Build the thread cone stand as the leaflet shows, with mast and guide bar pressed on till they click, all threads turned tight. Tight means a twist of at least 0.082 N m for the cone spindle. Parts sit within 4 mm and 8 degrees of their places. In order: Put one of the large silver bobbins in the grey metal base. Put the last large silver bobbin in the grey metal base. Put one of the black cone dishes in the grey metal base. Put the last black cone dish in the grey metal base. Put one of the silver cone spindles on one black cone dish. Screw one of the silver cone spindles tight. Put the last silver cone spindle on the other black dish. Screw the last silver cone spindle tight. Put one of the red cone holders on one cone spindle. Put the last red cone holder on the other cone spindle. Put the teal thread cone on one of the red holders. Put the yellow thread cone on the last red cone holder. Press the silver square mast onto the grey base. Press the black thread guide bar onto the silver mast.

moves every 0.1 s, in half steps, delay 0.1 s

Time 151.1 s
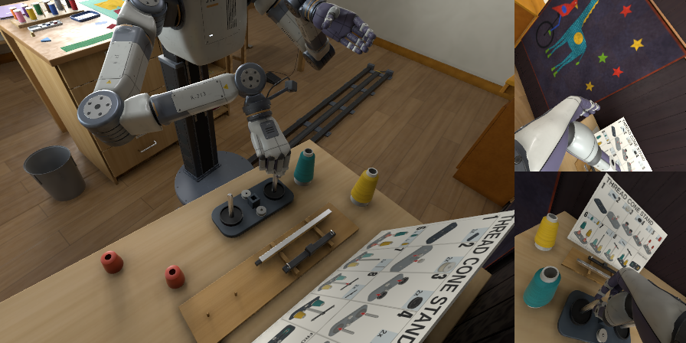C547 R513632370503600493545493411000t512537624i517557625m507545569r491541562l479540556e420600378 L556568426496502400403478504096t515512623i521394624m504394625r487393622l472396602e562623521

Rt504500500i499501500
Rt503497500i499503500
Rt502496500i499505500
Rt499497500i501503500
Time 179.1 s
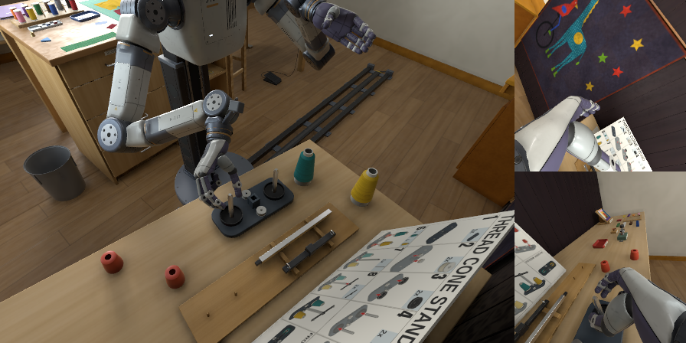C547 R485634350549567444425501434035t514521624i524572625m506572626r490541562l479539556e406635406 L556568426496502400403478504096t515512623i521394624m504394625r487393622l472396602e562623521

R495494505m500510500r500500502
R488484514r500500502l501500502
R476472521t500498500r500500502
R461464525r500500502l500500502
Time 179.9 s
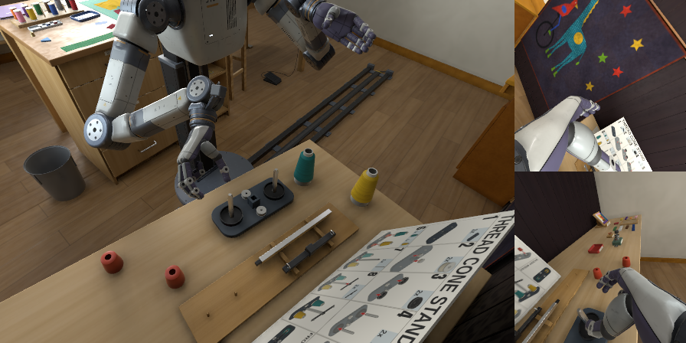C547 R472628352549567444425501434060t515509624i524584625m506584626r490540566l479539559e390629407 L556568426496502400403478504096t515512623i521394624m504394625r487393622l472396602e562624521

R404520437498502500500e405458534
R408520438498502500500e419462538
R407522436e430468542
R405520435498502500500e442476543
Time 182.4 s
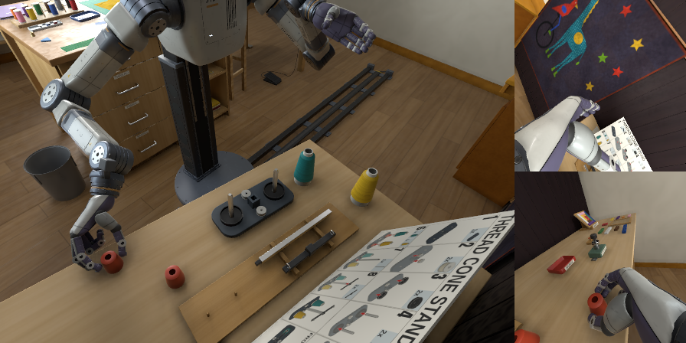C547 R422649320548564441423500437034t515521624i524570625m506571625r490540566l479539559e364620427 L556568426496502400403478504096t515512623i521394624m504394625r487393622l472396602e562623521

Rt500504500i500495500m500496500
Rt500504500i500495500m500496500
Rt500499500i499500500m500496500
Rt500506498i499498499m500498499
Rt501515496i499494498m500496498r500500497l500500498
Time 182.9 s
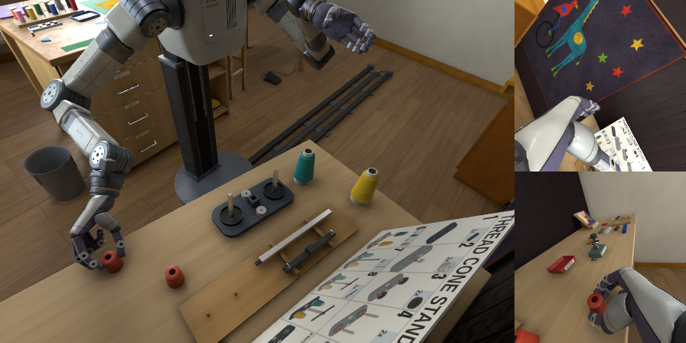C547 R422649320548564441422500437029t515522625i524566626m506567625r490540566l479539559e364620427 L556568426496502400403478504096t515512623i521394624m504394625r487393622l472396602e562623521

Rt501522494i499490497m500493497l501500497
Rt501519495m500492497r500500497
Rm500491497r500500497l501501497
R500490500r500500497
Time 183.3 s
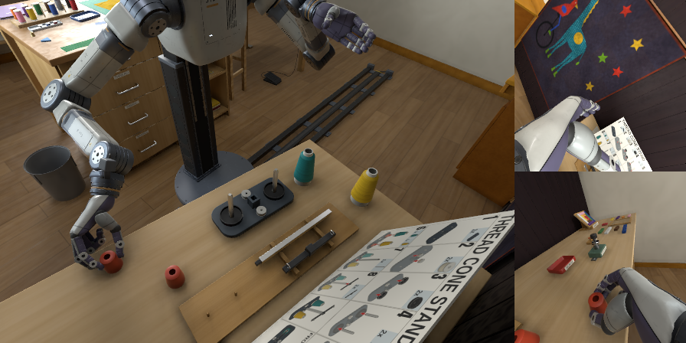C547 R422649320548564441423500437026t515525624i524566625m506567625r490540563l479539557e364620426 L556568426496502400403478504096t515512623i521394624m504394625r487393622l472396602e562623521

R500470500r500500497l500500498
R509446504r500500497l500500498e491480487
R530428513500496500500e491474479
R548414522500492500500r500501498l500501498e495472472
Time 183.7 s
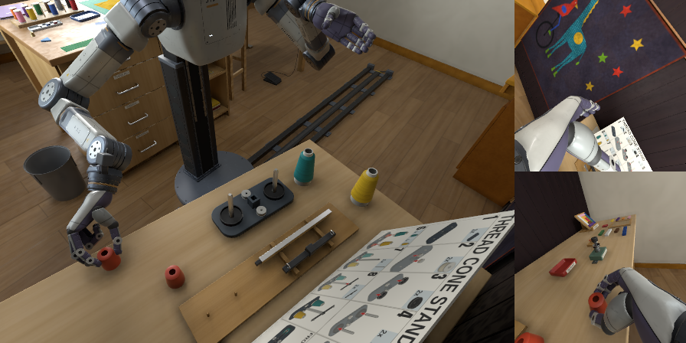C547 R423641320548564441423500437026t515525624i524566625m506567625r490540559l479540554e363617424 L556568426496502400403478504096t515512623i521394624m504394625r487393622l472396602e562623521

R563412530500488500500e500474465
R574416535500488500500e506474458
R583426539500486500500r499501499l500501499e512472450
R590442543500486500500e518470445
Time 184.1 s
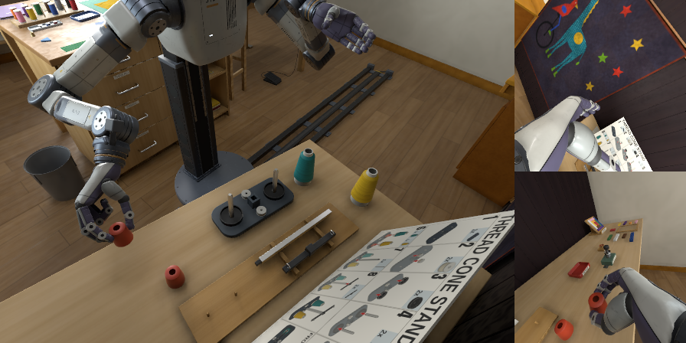C547 R437624327553564444428500431026t515525624i524566625m506567625r490541557l478541552e364612416 L556568426496502400403478504096t515512623i521394624m504394625r487393622l472396602e562623521

R598462545500484500500e523470442
R604476548500484500500t502518496r500501499e530466435
R605490549500484498500e535464434
R603500550500484500500e546474437
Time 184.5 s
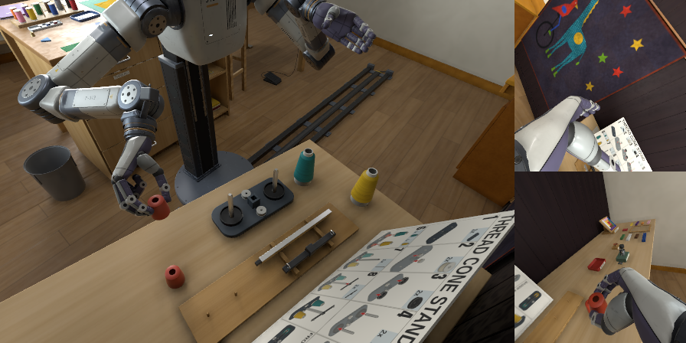C547 R454617335558564449434499425026t515525624i524566625m506567625r490542557l478542551e368607407 L556568426496502400403478504096t515512623i521394624m504394625r487393622l472396602e562623521

R600506547500486500500
R592512543500488500500
R581516538500490498500
R566516533502490500500
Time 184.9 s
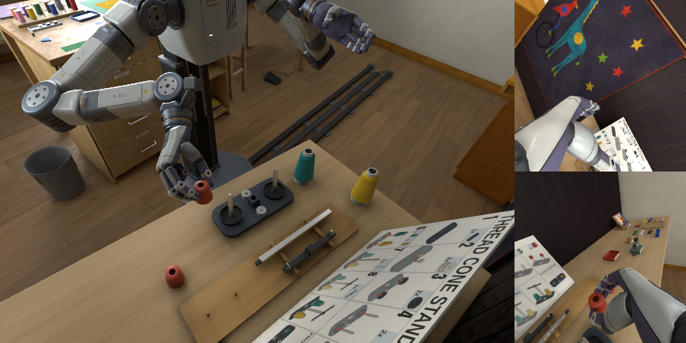C547 R474618345562564455441499419026t515525624i524566625m506567625r490543556l478542551e379607396 L556568426496502400403478504096t515512623i521394624m504394625r487393622l472396602e562623521

R546512524
R530508513500496500500
hold
hold
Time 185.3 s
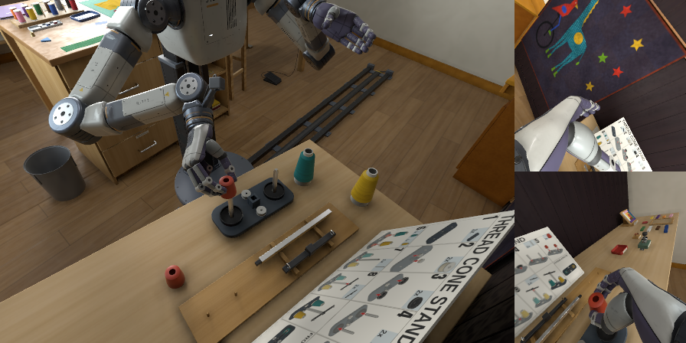C547 R485620350564564458445499417026t515525624i524566625m506567625r490543556l478542551e389615395 L556568426496502400403478504096t515512623i521394624m504394625r487393622l472396602e562623521

hold
hold
R501502502503500503500
R501508502504500507500e506496491
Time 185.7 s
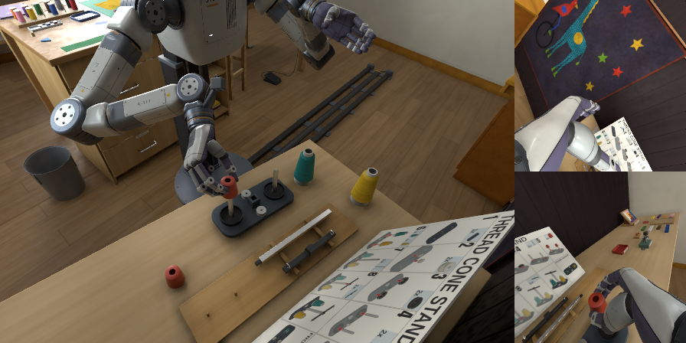C547 R485621350564564458445500416026t515525624i524566625m506567625r490543556l478542551e389616395 L556568426496502400403478504096t515512623i521394624m504394625r487393622l472396602e562623521

R502522500504500507500e503500497
R500538498503500505500e499506506
R500552500e495512513
R500556502
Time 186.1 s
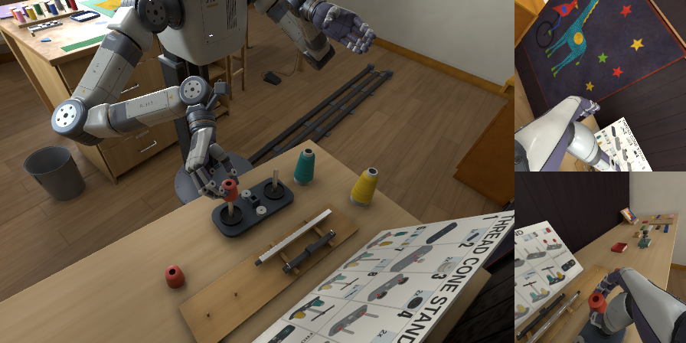C547 R485625350561568460445500416026t515525624i524566625m506567625r490543556l478542551e390616395 L556568426496502400403478504096t515512623i521394624m504394625r487393622l472396602e562623521

R500558502
R500556500
R500552500
R500544500
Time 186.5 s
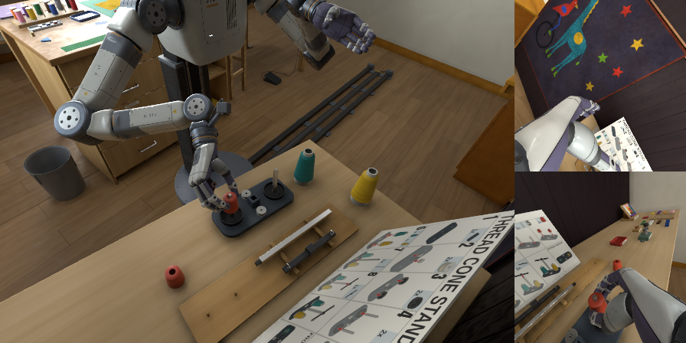C547 R485638350561568460445500416026t516525624i524566625m506567625r490543556l478542551e389620399 L556568426496502400403478504096t515512623i521394624m504394625r487393622l472396602e562623521

R500534500e499506506
R500524500
hold
hold
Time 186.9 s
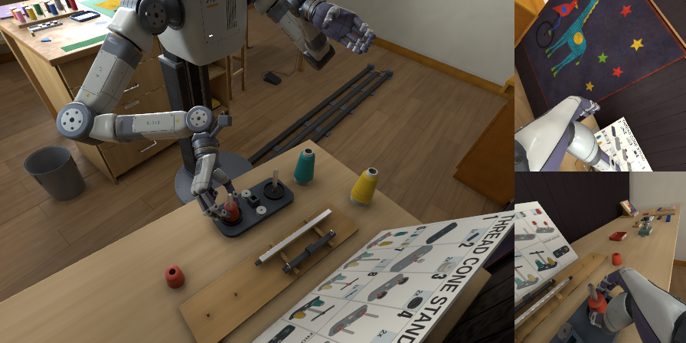C547 R485644350561568460445500416026t516525624i524566625m506567625r490543556l478542551e388621400 L556568426496502400403478504096t515512623i521394624m504394625r487393622l472396602e562624521

hold
Rt502514496i499493498m500493497
R500498502t501505499i500498499m500498499
Rt500499500i500501500m500501500
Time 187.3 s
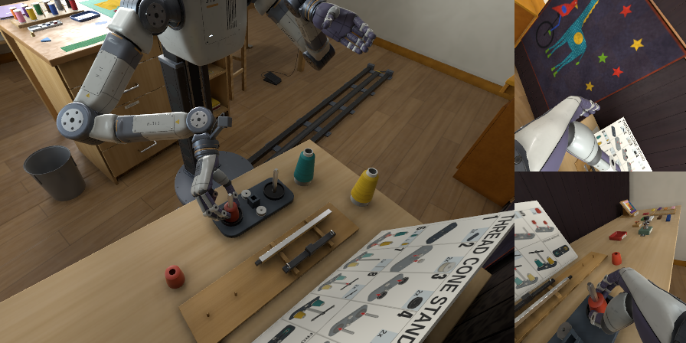C547 R485644350561568460445500416026t516525624i524566625m506567625r490543556l478542551e388621400 L556568426496502400403478504096t515512623i521394624m504394625r487393622l472396602e562624521

Rt500497500i500503500m500503500
Rt500495500i500505500m500505500
R497496503t499484500i500518500m500517500r500500503l500499501
R488488507t499487500i500515500m500514500r500499504l501498505
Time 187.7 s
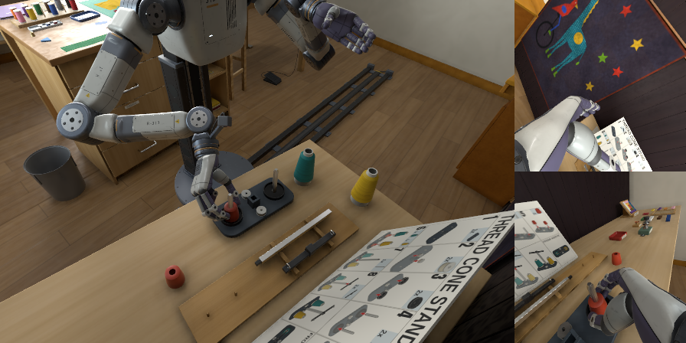C547 R485644350561568460445500416036t516520624i524571625m506572625r490543556l478541551e388621400 L556568426496502400403478504096t515512623i521394624m504394625r487393622l472396602e562624521

R477476511m500509500r500498507l500499504
R463466509t500498500
R452462501r500501503l500500502
R449474463498498500500r500500502e443424490
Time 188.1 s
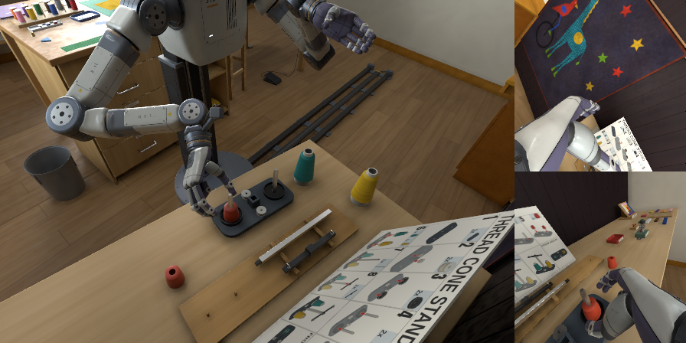C547 R480639352561568460445500416060t515509624i524584625m506584625r490541563l478540556e384617400 L556568426496502400403478504096t515512623i521394624m504394625r487393622l472396602e562624521

R449490424499496498500r500500502e447414489
R449502399499496498500l500500502e457420489
R450508395499498498500r500499501e469436492
R452506395497498497500e479448493
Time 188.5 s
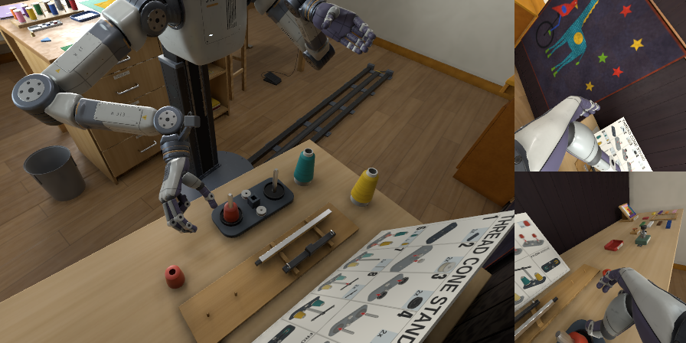C547 R469637337563567461447500415060t515509624i524584625m506584625r490541565l478540558e373602398 L556568426496502400403478504096t515512623i521394624m504394625r487393622l472396602e562623522

R455506400499498498500l501500501e487462495
R459506414499498498500e495476495
R464504427e499484496
R474504446l500499501e501488494
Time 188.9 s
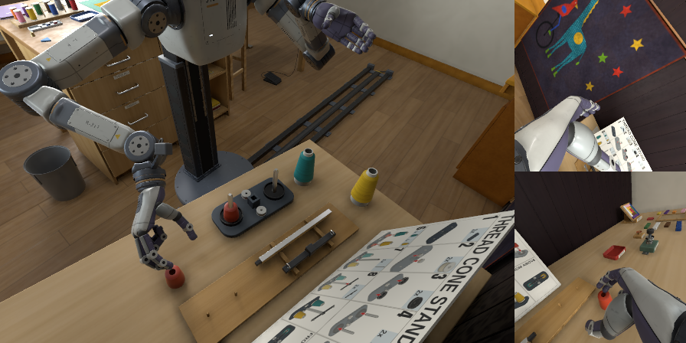C547 R461638318565565461449500414060t515509624i524584625m506584625r490540566l479540559e370593396 L556568426496502400403478504096t515512623i521394624m504394625r487393622l472396602e562623521

R482502463e503494495
R492502482500500500500e500498498
hold
hold
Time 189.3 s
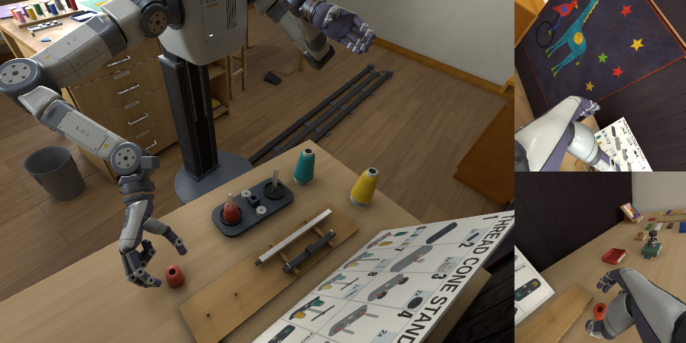C547 R458638311565565461449500414060t515509624i524584625m506584625r490540566l478539560e371592395 L556568426496502400403478504096t515512623i521394624m504394625r487393622l472396602e562623521

hold
R500514500t500505500i500494500m500495500
R500530500499500498500
R500540500t500505500i500494500m500495500
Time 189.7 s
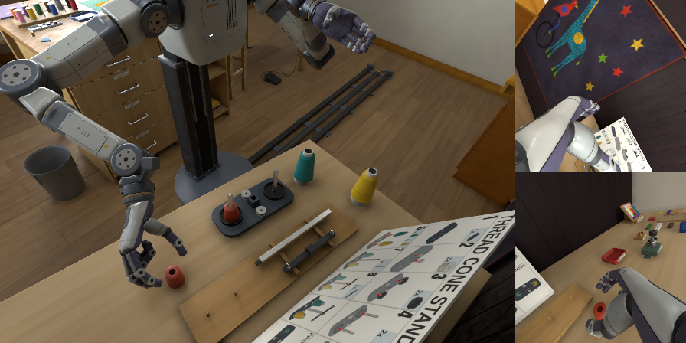C547 R458640312565565461449500414055t515512624i524581625m506582625r490540566l478539560e371592396 L556568426496502400403478504096t515512623i521394624m504394625r487393622l472396602e562623521

R498540501t500504500i500495500m500495500
R498534501t500504500i500495500m500495500
R500528502500502500500t500504500i500496500m500495500
R500514500t500504500i500496500m500495500
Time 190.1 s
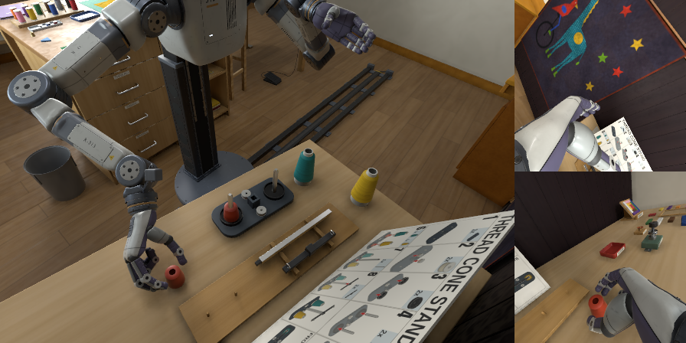C547 R457647312566564460449500414043t515517624i524574625m506575625r490540566l478539560e372600398 L556568426496502400403478504096t515512623i521394624m504394625r487393622l472396602e562623521

Rt500504500i500496500m500495500
Rt500504500i500496500m500495500
Rt500504500i500496500m500495500
Rt500505500i500496500m500495500
